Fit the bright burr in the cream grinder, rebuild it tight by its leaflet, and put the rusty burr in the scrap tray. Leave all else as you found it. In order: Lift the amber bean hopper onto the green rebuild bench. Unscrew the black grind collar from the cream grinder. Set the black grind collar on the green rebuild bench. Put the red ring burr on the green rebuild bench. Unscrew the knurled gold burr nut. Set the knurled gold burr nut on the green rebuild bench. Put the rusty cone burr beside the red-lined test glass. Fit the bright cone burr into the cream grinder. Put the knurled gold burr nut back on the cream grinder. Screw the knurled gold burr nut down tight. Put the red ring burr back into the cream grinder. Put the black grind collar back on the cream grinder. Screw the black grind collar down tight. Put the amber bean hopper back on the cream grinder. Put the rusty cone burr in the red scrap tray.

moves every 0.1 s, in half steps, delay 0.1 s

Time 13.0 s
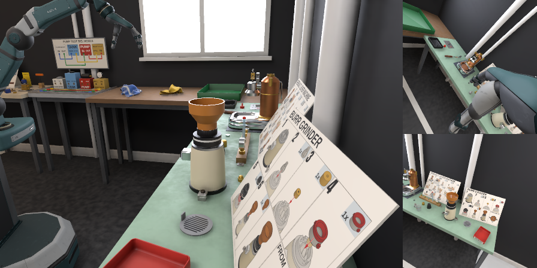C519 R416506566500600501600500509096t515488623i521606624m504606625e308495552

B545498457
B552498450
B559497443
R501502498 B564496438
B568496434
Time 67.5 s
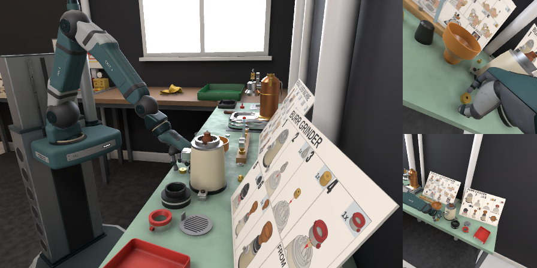C519 R480603457500600500591500459022t515521624i515573625m507543570e395488490

R500444500
R500416500m500500502
R500398500
R500390500
R501388498
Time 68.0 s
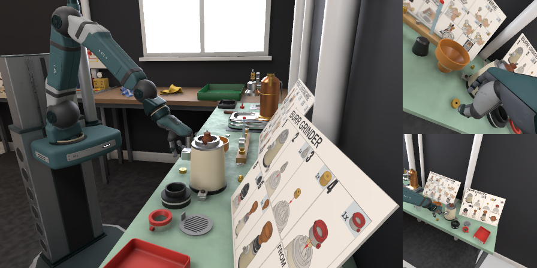C519 R480588457500600500591500459022t515522624i515573625m507543574e386484494

R505388496
R508390491
R520398477500502500500
R536412459500504500500
R556442441500506500500
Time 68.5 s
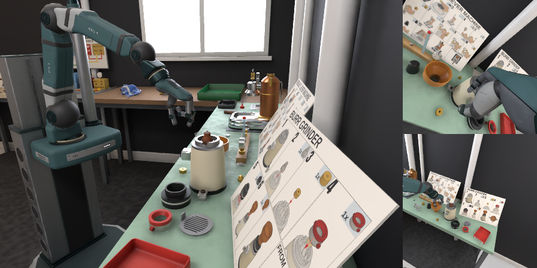C519 R482560455500600500591500459022t515522624i515573625m507543574e377482498

R567472427500508500500
R573498418500508500500
R568514422500508500500
R544536448
R519552474
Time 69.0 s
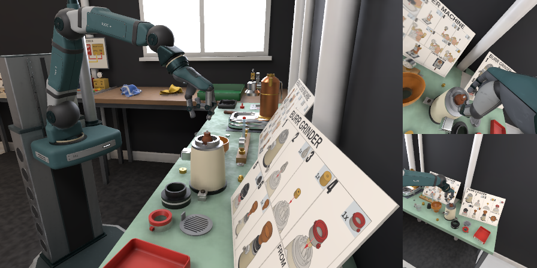C519 R498553437499600501588501453022t515522624i515573625m507543574e393488488

R503554495
R499546497
R498528499
R498510499
hold
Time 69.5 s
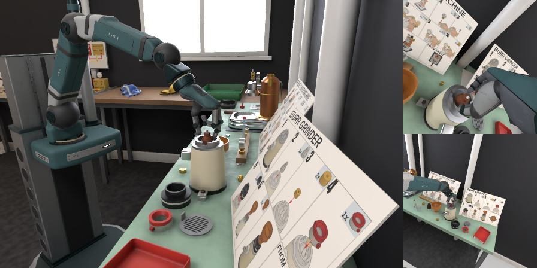C519 R500564434500600500588501452022t515522624i515573625m507543574e398490485

R500500500
Rt500505500i500495500
hold
Ri500495500
Rt500504500i500495500
Rt500503500i500495500
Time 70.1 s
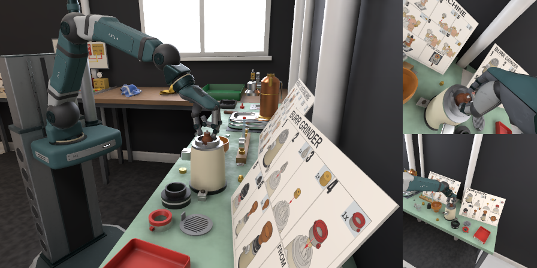C519 R500564434500600500588500452015t515526624i515568625m507543574e398490485

Rt500504500i500495500
Rt500504500i501494500
Rt500504500i500499500
Rt500504500
Rt500504500i500501499
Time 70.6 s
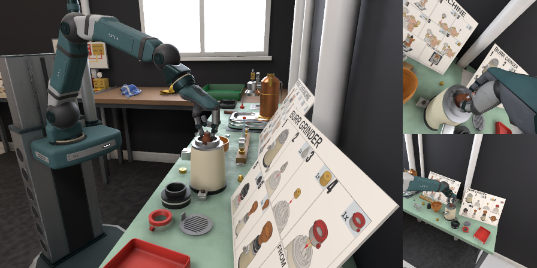C519 R500564434500600500588500452007t516531624i515563626m507543574e398490485

Rt500502500i501494499
Rt500506498i501488497m500500498
Rt500510496i502484496m500500497
Rt501512496m500500497
Ri502486496m500500497
R499496502m500500497
R499492502m500500497
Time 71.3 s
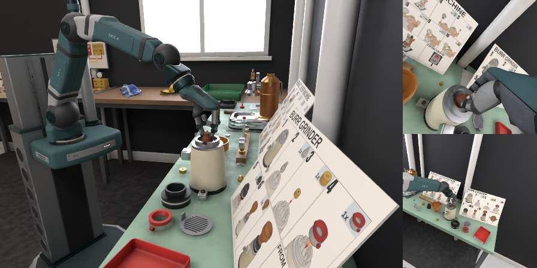C519 R501564434500600500588500452005t515533624i515561626m507543571e398490485

R500486500m500500497
R498480499
R497470501m500500497
R499460502
R500450500t501512496m500500497
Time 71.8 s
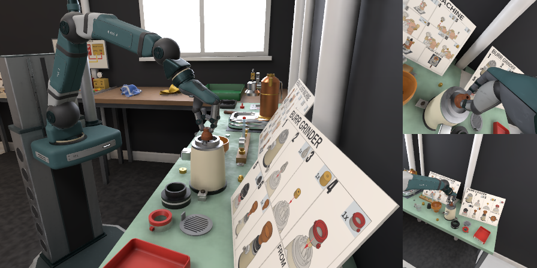C519 R500559434500600500588500452004t516533624i515561626m507544567e397490486

R498446503
R496450524500496500500
R490458551500492500500m500501498
R487474582500488500500
R484490602500484500500
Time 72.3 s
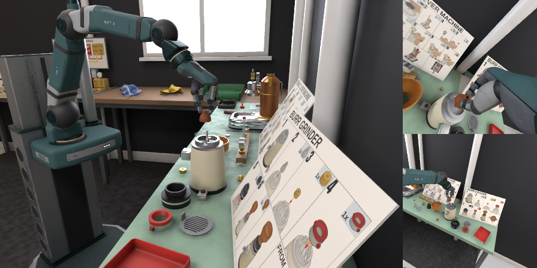C519 R499547441500600500590500456005t516533624i515561626m507544563e394488488

R481506612500480500500
R480516614500480500500
R481528612502480501500
R484540609502480501500
R485552607502480501500
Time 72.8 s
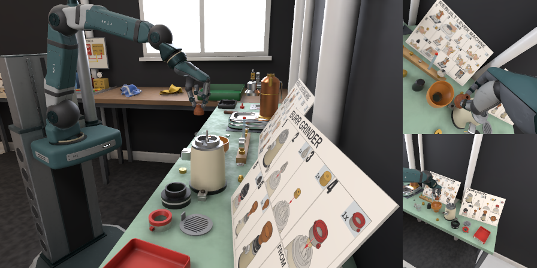C519 R494551468500600499596500472005t516533624i515561626m507545563e383483498

R485558603502480501500
R485568596502482501500
R489576586502484501500
R491590568501486498500
R494602549501490498500
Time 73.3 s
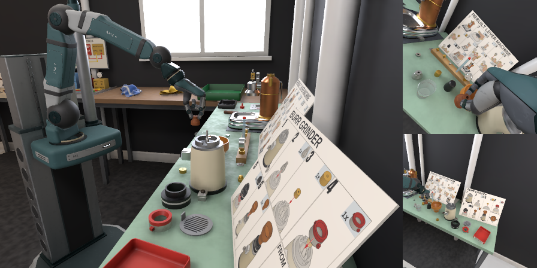C519 R491569491500600500599500487005t516533624i515561626m507545563e380482501

R496608528
R498606513
R498586503
R499562502500500500500
R500542500
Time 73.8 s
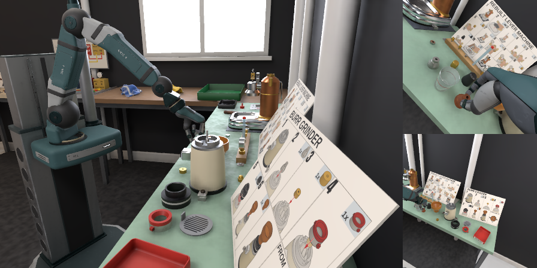C519 R490594496500600500600500490005t516533624i515561626m507545563e392486501

R500530500
R498516499
hold
hold
hold
R500502500t500506498i501493498
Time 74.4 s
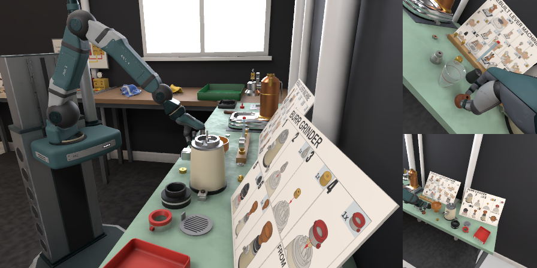C519 R490599496500600500600500491005t516533624i515561626m507545563e396487501

Rt500501500i500499500
Rt500498500i500502500
Rt500496500i500505500
Rt500491500i500511500m500500502
Rt500490500i500511499m500497504
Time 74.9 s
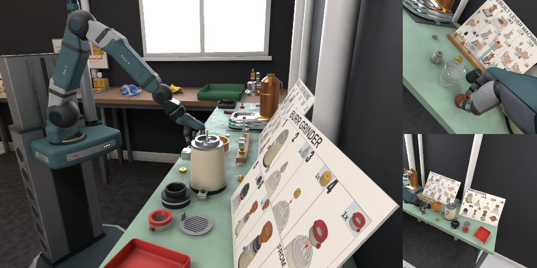C519 R490599496500600500600500491009t516530624i515563626m507545563e396487501

Rt500495500i500506500m499499509
Ri500501500m499499507
R500486500m499501506
R500460500m500501504
R504432505500498500500m500500502
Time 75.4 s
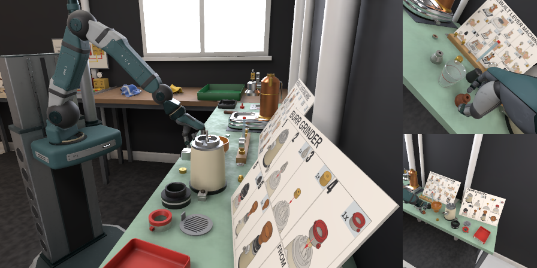C519 R490598496500600500600500491020t516523624i515572626m506543571e396487501

R509414515500496500500m500500502
R518418538500492500500m500500501
R528440566500486500500t499500500
R538466587500480500500
R545488596500480500500
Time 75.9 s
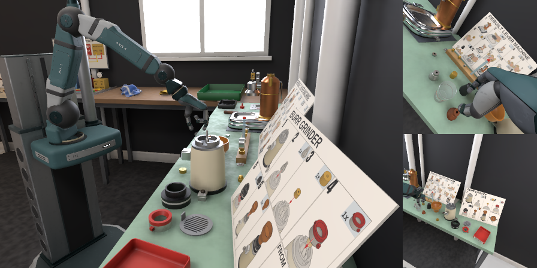C519 R493580503500600500600500496020t516523624i515572626m506543574e388484503

R543496598500480500500
R542498597500482500500
R532506576500486500500
R514524540
R503528514
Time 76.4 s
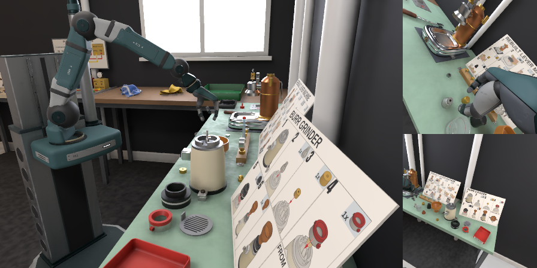C519 R504579525500600499599500513020t515523624i515572626m506543574e397488508

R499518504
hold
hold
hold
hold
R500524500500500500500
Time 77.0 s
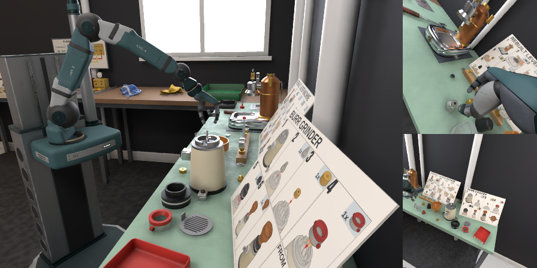C519 R504583527500600500599500514020t515523624i515572626m506543574e399489509

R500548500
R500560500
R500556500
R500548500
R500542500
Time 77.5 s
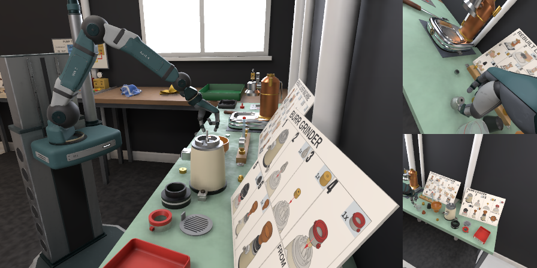C519 R504593527500600500599500514020t515523624i515572626m506543574e404491510

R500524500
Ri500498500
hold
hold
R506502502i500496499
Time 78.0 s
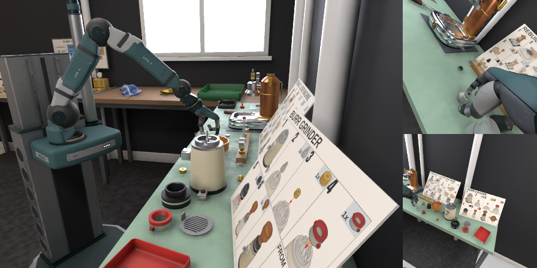C519 R505599527500600500599500514020t515523624i515573626m506543574e407493510

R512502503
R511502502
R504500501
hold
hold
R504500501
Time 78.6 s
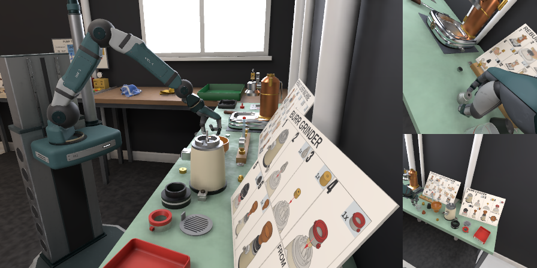C519 R507599528500600500599500514019t515523624i515571625m506543574e408494510

R510500499
R509500501
Ri499501500
Ri500501500
hold
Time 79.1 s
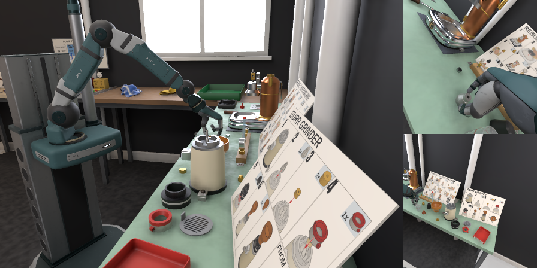C519 R508599528500600500599500514019t515523624i515570625m506543574e409495510

Rt500505500i500496500
Ri500497500
Ri500496500
Rt500504500i500496500
Rt500504500
Ri500496500
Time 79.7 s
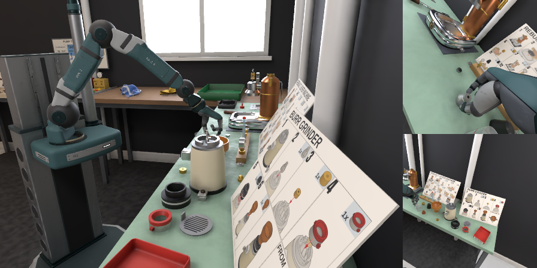C519 R508599528500600500599500514012t515528624i515567625m506543574e409495510

Rt500504500i500496500
Rt500504500i500501500
Rt500504500
Rt500500499i500499500
Rt500504499i500493499m500500499
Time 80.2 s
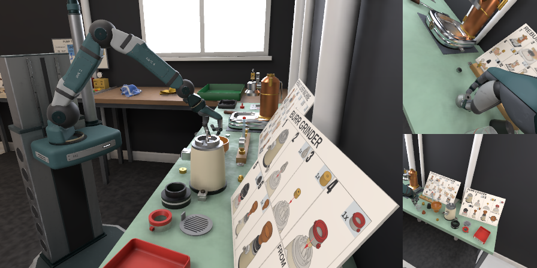C519 R508599528500600500599500514006t515533624i516565625m506543574e409494510

Rt501509497i502488497m500500497
Rt501512497i502486496
R500496500i502488496m500500497
R500492500t501512496m500500497
R500486500m500500497
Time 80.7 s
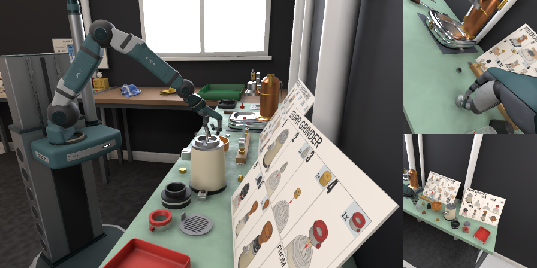C519 R508599528500600500599500514004t515534624i516562625m506543571e409494510

R500476500m500500497
R500454500
R499432497m500500497
R499408487500502500500
R499396476500504500500
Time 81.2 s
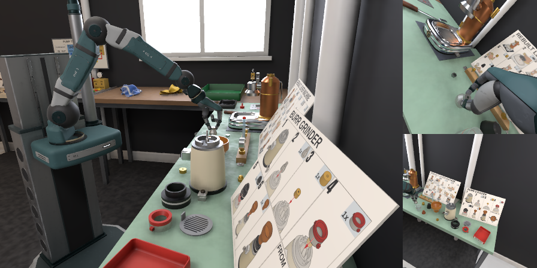C519 R508588527500600500599500514004t515534624i516562625m506544567e405492510

R496400452500510500500m500500497
R493414426500514500500
R493434405500518500500
R494446393500520500500m500501499
R492454387499522502500
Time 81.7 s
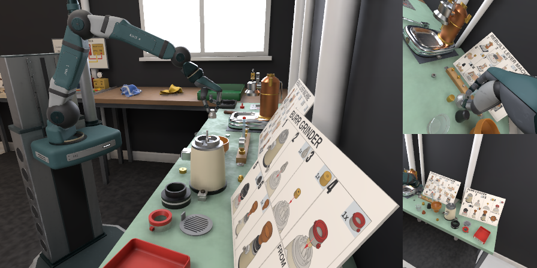C519 R507566511500600500600500502004t515534624i516562625m507544564e394486505

R491456386499522502500
R491458386500522500500
R492458385500522500500
R490458384500522500500
R491458382500522500500
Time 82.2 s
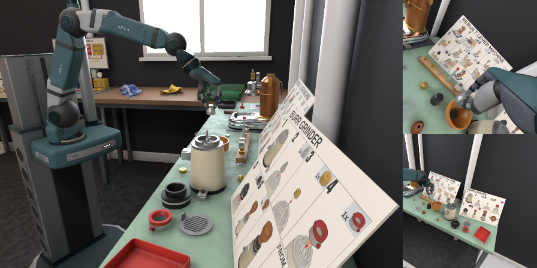C519 R505555484500600500598500483004t515534624i516562625m507545563e390485500

R490464381500522500500
R490470381499522502500
R489480378497522501500
R489490378498522499500
R488496380498520499500
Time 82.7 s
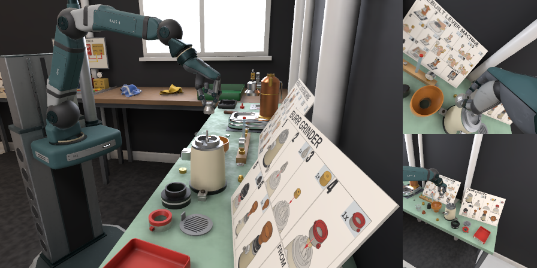C519 R502547454500600500593500464004t515534624i516562625m507545563e392486494

R490502388500518500500
R492518418500514500500
R494532451
R495524478498502499500
R498508492
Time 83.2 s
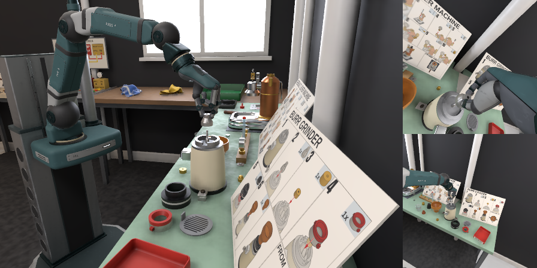C519 R501551434500600500588501452004t515534624i516562625m507545563e396489486

hold
hold
R499516502
R499530502
R499540502
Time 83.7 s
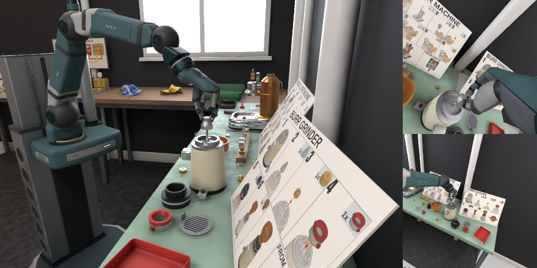C519 R500554434500600500588500453004t515534624i516562625m507545563e396489486

R500540500
R500534500499498502500
R499526502496494502500
R501514503487480506500
R500506507477466509500
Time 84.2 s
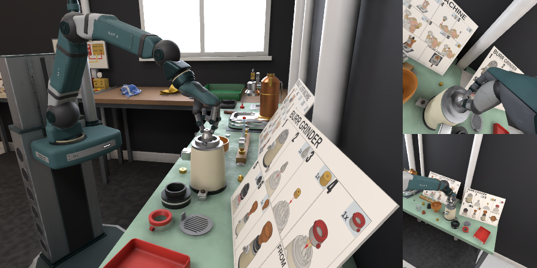C519 R500562434499600498590500455004t515535624i516562625m507545563e397490485

R500506507472460510500
R498506506470458509500
R498506506468458508500
R498508506467458507500
R496508507465460503500
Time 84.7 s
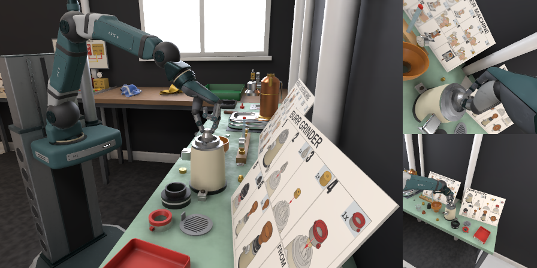C519 R500562435498596471599499490004t516535623i516562625m507545563e396489487

R496510507462462499500
R494510506461464498500
R494510506460466495500
R494508506458468491500
R494504506457470489500
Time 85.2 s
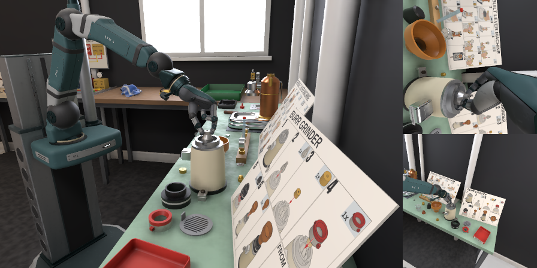C519 R500563435514581442598499522004t516535623i516562625m507545563e392487490

R495506504456474488500
R495506504461480486500
R497502501491496496500
R501496498523512508500
R505492496541522515500
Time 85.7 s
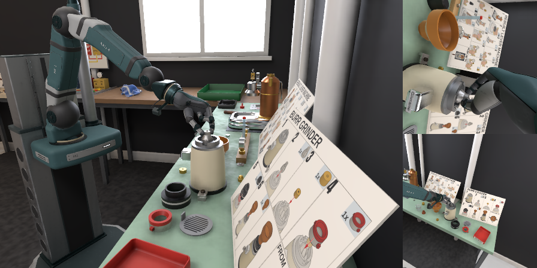C519 R500563435528564428593500536004t516535623i516562625m507545563e388485492

R505494496543526514500
R503498495538526511500
R503502495532524506500
R502504497528524504500
R502504497527522503500
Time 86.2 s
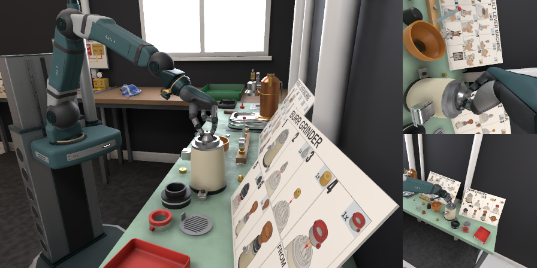C519 R500564435508586450599500515004t515535623i516562625m507545563e393487490

R499504497515514503500
R498502499506506502500
R500502500
hold
Rt502508498i501491498
Rt500503499i500497499
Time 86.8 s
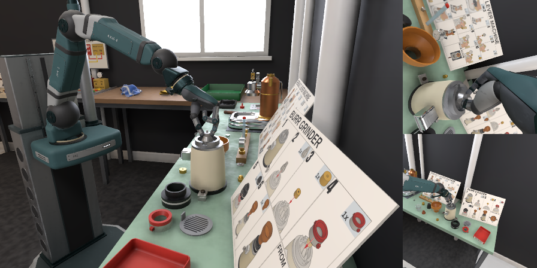C519 R500564435502591458600500506005t514534624i515562625m507545563e395488489

Rt500499500i500501500
R498504499t500497500i500503500
Rt500495500i500505500
Rt501490500i500508500m500500502
Ri500508500m500499507
Ri500504500m500499509
R500494500
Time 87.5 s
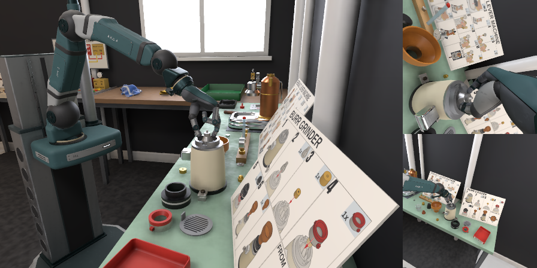C519 R500565435502591458600500506017t515525624i515571625m507544565e395488488

R500472500i500498500m500500505
R499448502501502498500
R487436513508508498500
R472440527518518498500
R456460545528528494500
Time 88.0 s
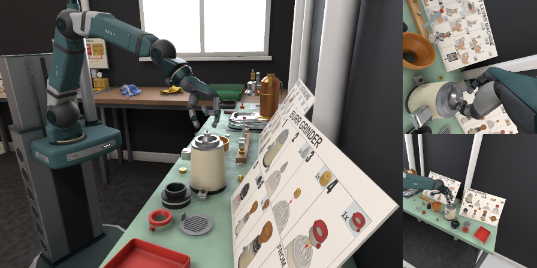C519 R499556436502591460600499504019t515523624i515571625m507543574e392487490

R445484555535536494500
R439500560538540494500
R440514559538540494500
R447544551531536496500
R459574540525528498500
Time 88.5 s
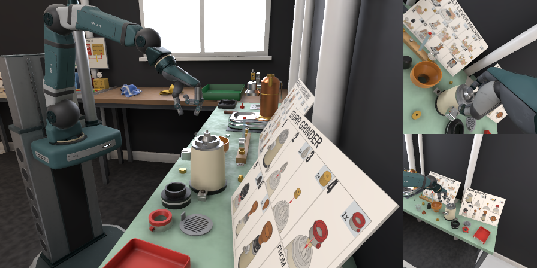C519 R486553450500599487596497473019t515523624i515571625m507543574e378482497

R477596523514516500500
R490606512507506500500
R498606503
R500600500
R500582500
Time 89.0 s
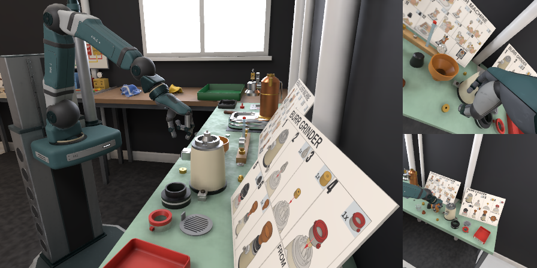C519 R480576457500600500591500460019t515523624i515571625m507543574e380483496

R500562500500500500500
R500534500
R500514500
hold
hold
